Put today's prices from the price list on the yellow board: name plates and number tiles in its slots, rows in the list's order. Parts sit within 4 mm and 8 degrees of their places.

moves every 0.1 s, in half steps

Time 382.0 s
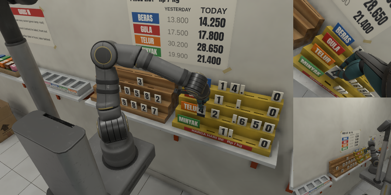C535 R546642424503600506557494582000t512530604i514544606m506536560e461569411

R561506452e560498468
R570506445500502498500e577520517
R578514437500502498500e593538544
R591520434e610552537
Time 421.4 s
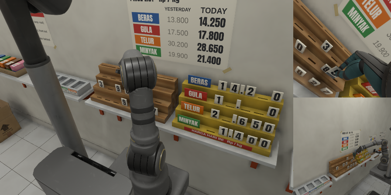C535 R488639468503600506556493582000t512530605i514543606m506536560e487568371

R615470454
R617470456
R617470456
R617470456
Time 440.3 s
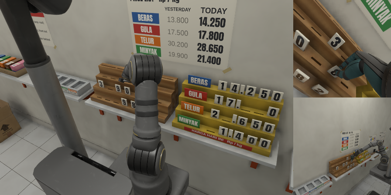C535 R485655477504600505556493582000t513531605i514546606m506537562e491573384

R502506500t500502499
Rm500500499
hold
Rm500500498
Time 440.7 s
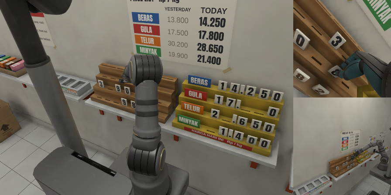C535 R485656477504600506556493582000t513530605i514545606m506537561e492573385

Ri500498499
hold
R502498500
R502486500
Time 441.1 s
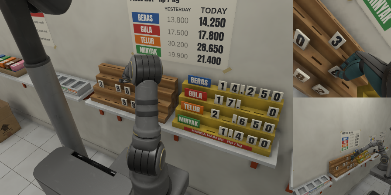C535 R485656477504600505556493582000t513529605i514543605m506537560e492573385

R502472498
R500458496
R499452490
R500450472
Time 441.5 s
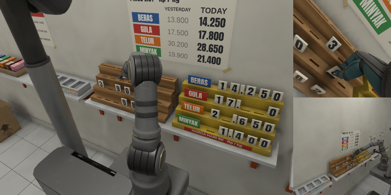C535 R485649476504600506556493582000t513529605i514543605m506537560e491572381

R507454450
R536460434
R571468429
R599472432
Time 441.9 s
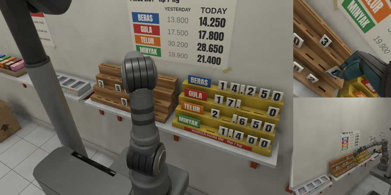C535 R488642467504600506556493582000t513529605i514543605m506537560e487567367

R612472439
R618472444
R620472446
R620470446
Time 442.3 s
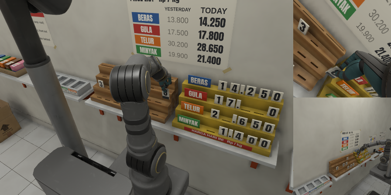C535 R509637456503600506556493582000t513529605i514543605m506537560e483566356

R620472446
R618472446
R618472448
R620470448
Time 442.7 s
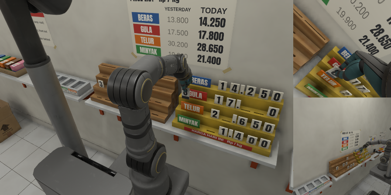C535 R533631444503600506557493582000t513529605i514543605m506537560e484566352

R620472446500502498500
R620472446
R618472446
R618472446
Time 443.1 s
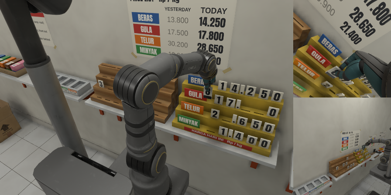C535 R555626434504600506557493582000t513529605i514543605m506537560e488566353

R620474446
R620480448
R619488454
R608504467
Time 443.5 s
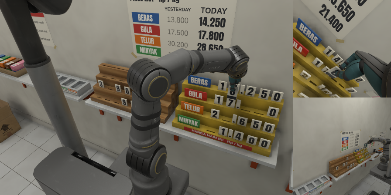C535 R577622425504600506557493582000t513529605i514543605m506537560e495567361

R591522486
R564540506
R539548517
R517546515
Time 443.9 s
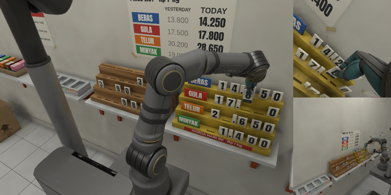C535 R591628424504600506557493582000t513529605i514543605m506537560e505570370

R505536508
R500524504
R500516502
R500508500
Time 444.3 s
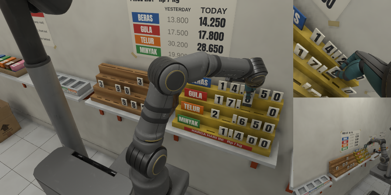C535 R591633425504600506557493582000t513529605i514543605m506537560e506571372

hold
hold
hold
R504508504494504506500
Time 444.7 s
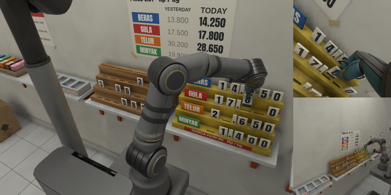C535 R591634425504600506557493582000t513529605i514543605m506537560e506571371

R508518507489506509500
R506522506491506507500
R504522504
R500518500
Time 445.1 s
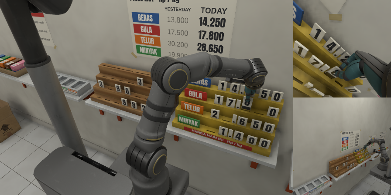C535 R592638426500600501560499580000t513529605i514543605m506537560e508573374

R500518500
R500520500
R502522500
R502520500
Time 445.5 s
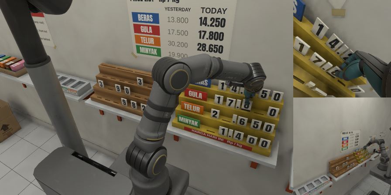C535 R592641426500600501560499580000t513529605i514543605m506537560e509573375

R500516500
R500510500
hold
hold
Rt501503499
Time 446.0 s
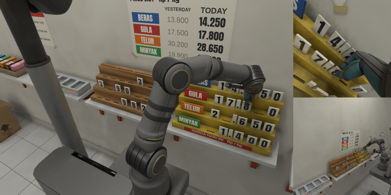C535 R592643426500600501560499580000t513529605i514543605m506537560e509573375

R500500500t500501500
Rt500499500i500501500
Rt500499500i500502501
Rt500499500i499503501
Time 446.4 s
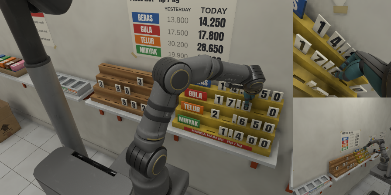C535 R592643426500600501560499580000t512527605i514542605m506537560e509573375

Rt500498500i499504501
R500498498t500495499i499509500
R498494496i499509500m500500501
R498484496t500499500m500500502
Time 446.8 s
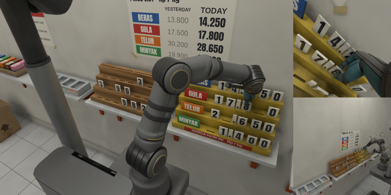C535 R592643426500600501560499580007t512523604i513549606m506537560e509573375

R498472496t500502500
R497460492
R489454487
R469452486t500501500
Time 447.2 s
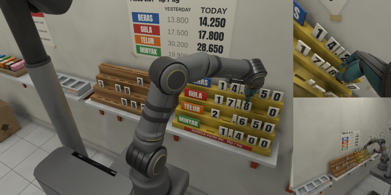C535 R590635424500600501560499580007t512525604i513553606m506537562e507572373

R443458490i500500499
R415470508
R396484529
R387498549
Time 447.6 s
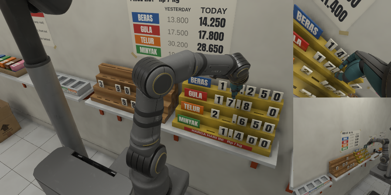C535 R574630426501600502560498580006t512526604i513553605m506537562e497567364

R384506556
R386508559500498500500
R386510559
R384510556502498500500
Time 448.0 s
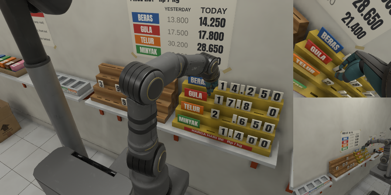C535 R555632435501600502559498580006t512526604i513553605m506537562e490566356

R384510558
R384510558
R384510558500498500500
R384512558502498500500
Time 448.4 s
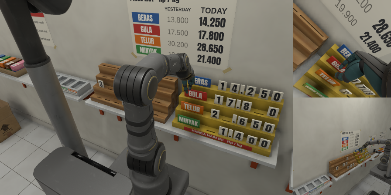C535 R533634446502600502559497581006t512526604i513553605m506537562e487566354

R386512557
R386512557502500500500
R386510559502498500500
R384510558
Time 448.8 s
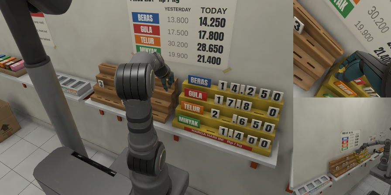C535 R509636458503600503558496582006t512526604i513553605m506537562e486566358

R384510558502498500500
R386510559
R386510559
R386510557502500500500
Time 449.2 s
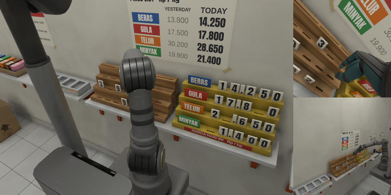C535 R490638467503600503557496582006t512526604i513553605m506537562e487568369

R386510557
R386510559502498500500
R390512561502498500500
R401516566
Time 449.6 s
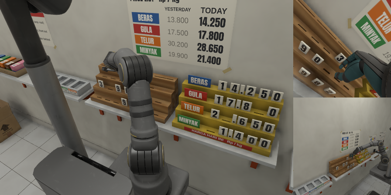C535 R468640478503600504557495582006t512526604i513553605m506537562e484573384

R417520569
R452528565
R484534555
R506534536
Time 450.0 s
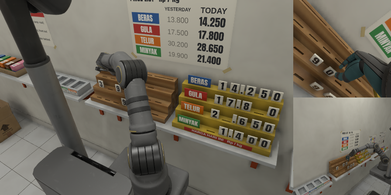C535 R457645490503600504557495582006t512526604i513553605m506537562e479582398

R509528521
R505520508502498500500
R504514502
hold
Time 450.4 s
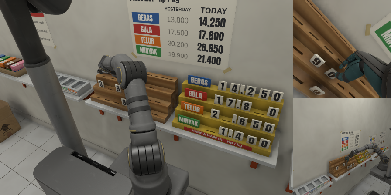C535 R457649493503600505556494582006t512526604i513553605m506537562e479584400

hold
hold
R504514498t500503500i500499500
R504530498t500505500i500497501
R502532500
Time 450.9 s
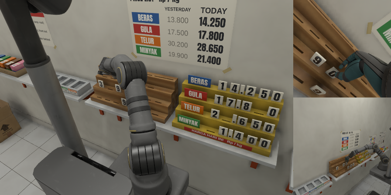C535 R458652493503600505556494582004t512528604i513552605m506537562e479585401

R502522500t500505500i500496500
R502512500t500504500i501494500
Rt500504500i501494500
Rt500505500i501494500
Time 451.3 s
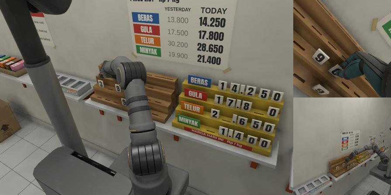C535 R458656493503600505556494582000t512532605i513548606m506537562e479586401

Rt500502499i500496498
Ri500497498m500500499
Rt501502499
Ri500500499m500500498
